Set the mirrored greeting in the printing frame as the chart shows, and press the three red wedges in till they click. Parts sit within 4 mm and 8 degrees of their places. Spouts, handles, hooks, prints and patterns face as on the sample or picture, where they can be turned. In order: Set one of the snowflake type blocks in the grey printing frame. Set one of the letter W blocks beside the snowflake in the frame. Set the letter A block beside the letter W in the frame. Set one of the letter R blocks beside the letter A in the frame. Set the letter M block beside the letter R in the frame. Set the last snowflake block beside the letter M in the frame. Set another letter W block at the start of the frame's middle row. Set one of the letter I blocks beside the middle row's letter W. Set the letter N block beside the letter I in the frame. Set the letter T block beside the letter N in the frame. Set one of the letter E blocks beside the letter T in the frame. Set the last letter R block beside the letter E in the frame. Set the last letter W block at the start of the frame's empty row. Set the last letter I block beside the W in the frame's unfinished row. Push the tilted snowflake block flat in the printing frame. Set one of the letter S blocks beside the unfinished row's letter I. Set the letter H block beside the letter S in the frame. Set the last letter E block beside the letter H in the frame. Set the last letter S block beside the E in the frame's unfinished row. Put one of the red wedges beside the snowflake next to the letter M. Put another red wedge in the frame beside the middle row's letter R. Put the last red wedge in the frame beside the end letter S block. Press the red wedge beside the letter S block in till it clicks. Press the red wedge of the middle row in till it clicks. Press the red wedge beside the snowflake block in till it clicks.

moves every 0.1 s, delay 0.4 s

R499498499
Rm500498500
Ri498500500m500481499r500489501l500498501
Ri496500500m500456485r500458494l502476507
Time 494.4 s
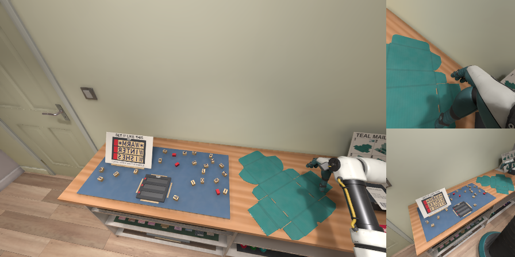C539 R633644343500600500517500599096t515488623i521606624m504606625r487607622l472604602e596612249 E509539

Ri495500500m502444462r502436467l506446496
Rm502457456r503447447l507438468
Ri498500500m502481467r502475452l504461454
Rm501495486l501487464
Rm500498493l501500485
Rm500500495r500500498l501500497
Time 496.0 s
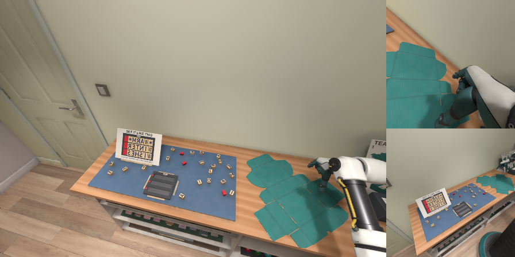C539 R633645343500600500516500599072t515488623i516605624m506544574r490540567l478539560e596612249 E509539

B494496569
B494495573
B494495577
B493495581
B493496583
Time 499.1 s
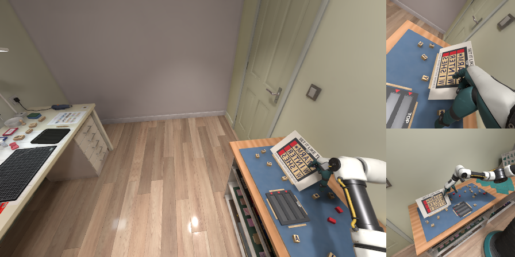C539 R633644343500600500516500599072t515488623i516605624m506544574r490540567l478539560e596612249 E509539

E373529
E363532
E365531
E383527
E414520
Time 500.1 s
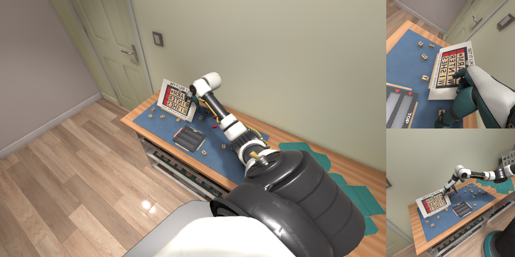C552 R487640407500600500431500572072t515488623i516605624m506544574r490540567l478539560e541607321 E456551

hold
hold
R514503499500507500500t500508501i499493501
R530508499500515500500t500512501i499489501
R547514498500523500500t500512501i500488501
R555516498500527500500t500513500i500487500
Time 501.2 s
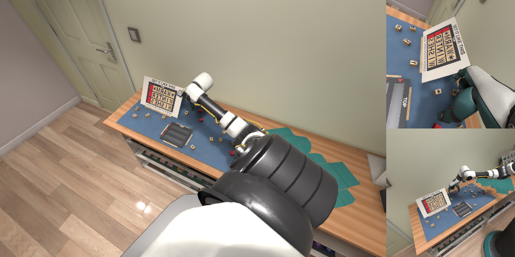C553 R500647407500600499458500591045t515506624i515587625m506544574r490540567l478539560e555606318 E453552

R562520499500532499500t500501500i500496500
R562520500500532500500t500502500
R562520500500532500500t500502500i500496500r500500499l501500499
R560519499500531500500t501515497i502485497m500500498r500501498l501500497
R556517499500529499500t500505499i500495499m500499500r500500499l500500499
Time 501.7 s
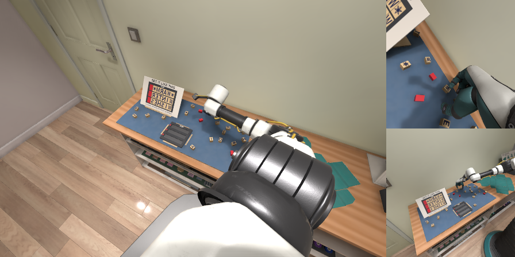C552 R531658406500600500510500599023t515521624i515573625m506544574r490540567l478539560e572599313 E453552

R549515499500525499500t500499500i500503500m500500501
R539512499500521499500r500500501l500500501
R528508499500515500500
R520505499500510500500i499502501
R510501499500505499500
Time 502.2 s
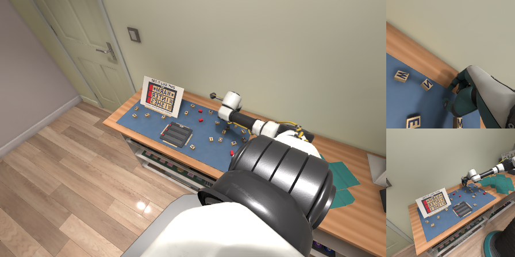C553 R560667406500600500557500582012t515527623i516566624m506543573r490540565l478539559e575597312 E453552

R503499499500502499500
hold
hold
hold
hold
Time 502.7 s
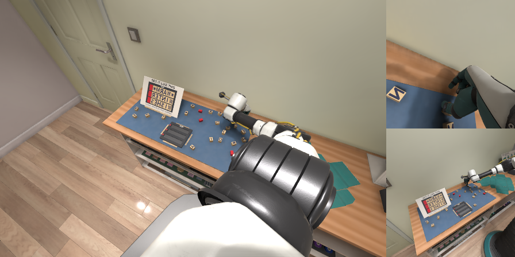C553 R569671406500600499570500572020t515523624i515572626m506544574r490540566l479539559e573598313 E453552

hold
R498497499
hold
hold
hold
R499492499
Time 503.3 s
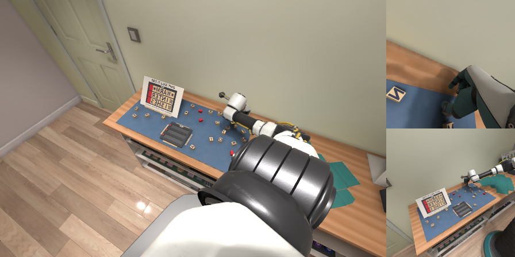C553 R569670406500600500569500572020t515523624i515572626m506544574r490540566l479539559e573598313 E453552

R498486498
R497481495496500495500
R495481491491500491500
R493487489488500488500
R493495487487500486500
R494501489489500488500
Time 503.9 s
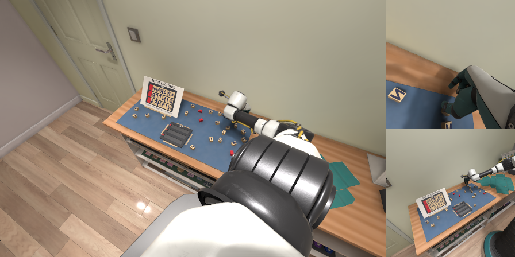C553 R568667406501600499569500572020t515523624i515572626m506544574r490540566l479539559e575596313 E453552

R495501492492500492500
R497499495496500495500
R499498497
hold
hold
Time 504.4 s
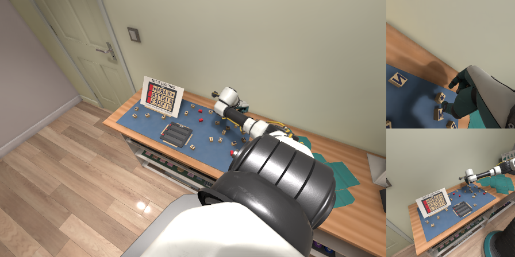C553 R567664400521596480569500572020t515523624i515572626m506544574r490540566l479539559e565602315 E453552

hold
R500500501495504495500t500503500i500495499
R500502502489507489500t500509499i501489498m500500498r500500498l500500499
R496503501488507489500t500504500i501494499m500500499r500500499l501500500
R495503500t500510498i501490498m500500498r500500498l500500498
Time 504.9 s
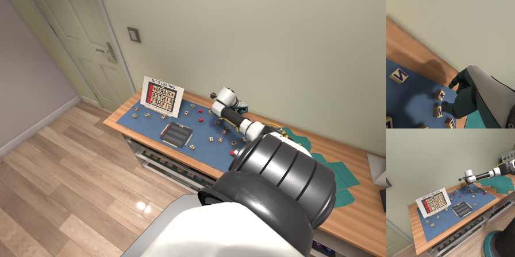C553 R567664399523595479569500572020t515523624i515572626m506544574r490540566l479539559e564603315 E453552

R498504499497501497500t500496501i499505501m500500501r500500501l500500501
R501508499498501498500l500500501
R500510498498501498500m500500502
R499509498
R499506498
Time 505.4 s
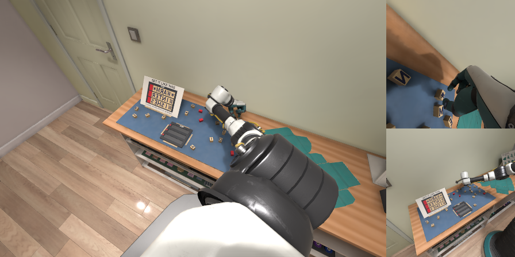C553 R567666400531588464575500566006t515531623i516562624m506544573r490540564l478539558e547606321 E453552

R500502499
hold
hold
hold
hold
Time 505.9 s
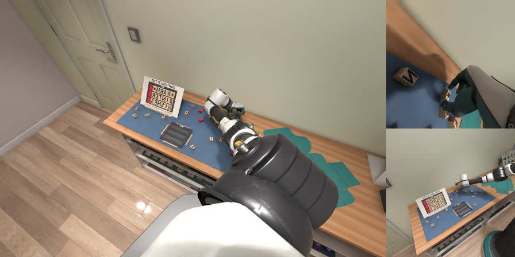C553 R567670400533587462575500566016t515525625i515569625m506544574r490540566l478539560e541606323 E453552

hold
R500497498
R501497498
hold
R500498498
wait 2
Rt500507500i500495500
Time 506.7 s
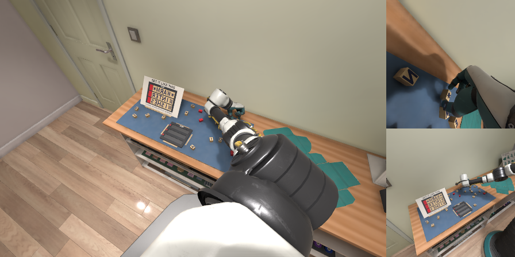C553 R567670400533587462575500566016t515525625i515569625m506544574r490540566l478539560e541606323 E453552

R500499498
Ri500495500
Rt500501500i500497500
R500496499t500507498i501493498m500500499l500500499
R500493499t501513496i502487496m500500497r500500497l501500497
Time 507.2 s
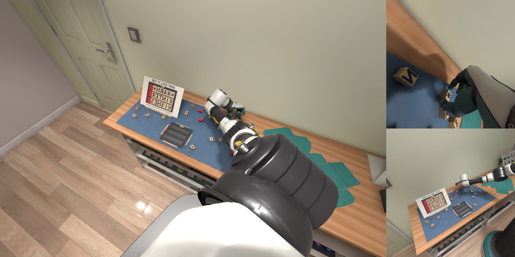C553 R567670400533587462575500566013t515528625i515567626m506544574r490540566l478539560e541606323 E453552

R499487498t502518494i503483494
R497482497m500500497r500500497
R484477494500498500500t501518494i502483494m500500497r500500497l501501497
R468477490500496500500m500500497
R449484485500493500500m500500497r500500497
